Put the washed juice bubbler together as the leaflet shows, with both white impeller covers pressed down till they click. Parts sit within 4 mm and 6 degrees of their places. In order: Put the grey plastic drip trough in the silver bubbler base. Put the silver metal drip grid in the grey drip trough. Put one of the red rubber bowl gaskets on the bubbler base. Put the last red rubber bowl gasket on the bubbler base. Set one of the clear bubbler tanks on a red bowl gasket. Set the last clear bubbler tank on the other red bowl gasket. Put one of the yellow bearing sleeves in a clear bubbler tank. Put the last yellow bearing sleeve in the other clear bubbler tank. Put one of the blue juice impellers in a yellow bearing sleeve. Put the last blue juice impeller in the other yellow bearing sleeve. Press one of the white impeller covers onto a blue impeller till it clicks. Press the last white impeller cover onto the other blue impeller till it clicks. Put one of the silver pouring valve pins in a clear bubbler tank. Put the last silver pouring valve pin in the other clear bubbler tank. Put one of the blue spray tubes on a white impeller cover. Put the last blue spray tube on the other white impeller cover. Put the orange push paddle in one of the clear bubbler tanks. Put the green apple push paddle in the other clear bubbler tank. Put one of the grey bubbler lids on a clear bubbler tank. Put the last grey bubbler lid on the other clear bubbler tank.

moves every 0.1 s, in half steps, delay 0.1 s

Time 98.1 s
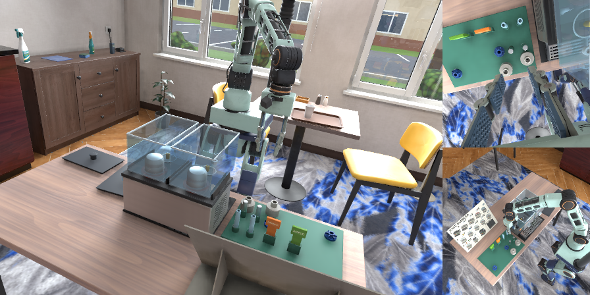C526 R557607459500600501406500535043e533503536

R581564478
R585566480498502499503
R585568480
R585568478e539550452
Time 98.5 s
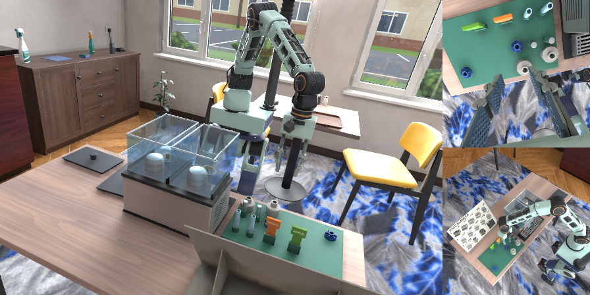C526 R576621454500600501406499535046e542512525

R581564478
R581564478498502499504
R583566479
R583566479
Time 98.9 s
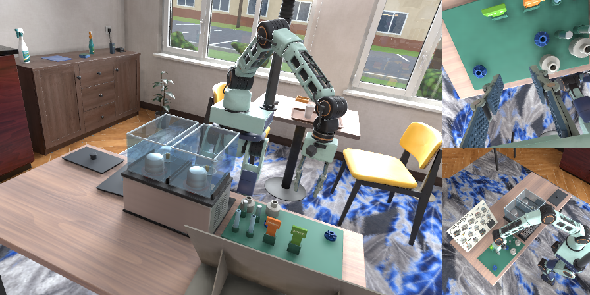C526 R594635450499600501407499536050e552525516

R583566479
R585566478498502499503
R581564478
R571558482
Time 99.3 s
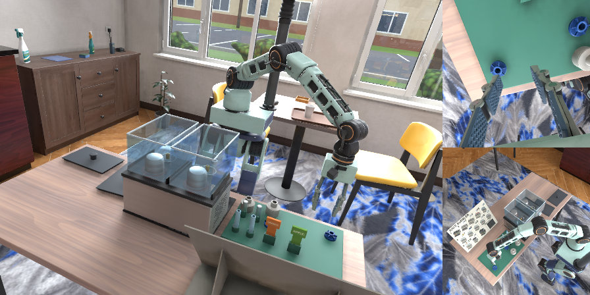C526 R612650445499600501407499537053e566543510

R549550487
R526540492
R508522496
R503506499
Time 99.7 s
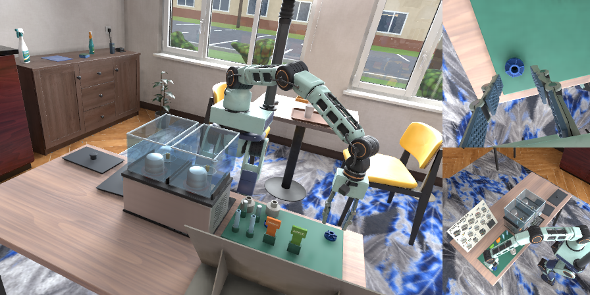C526 R619658444499600501407499537053e571554508

hold
R500500500
R500504500
R501518498
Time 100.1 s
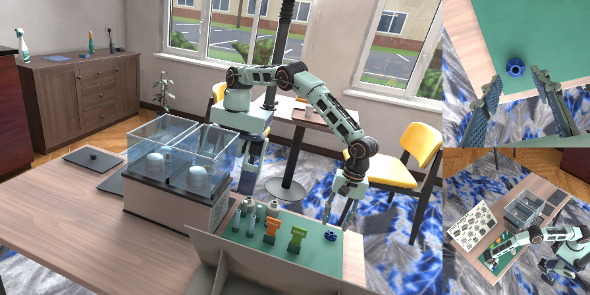C526 R619659444500600500407500537053e571554508

R501532498501500498500
R501540498
R501540498
R500532500
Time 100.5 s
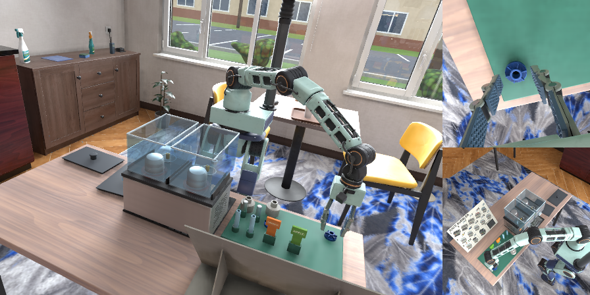C526 R619666443500600500407500537053e572559507

R500522500
R500510500
hold
hold
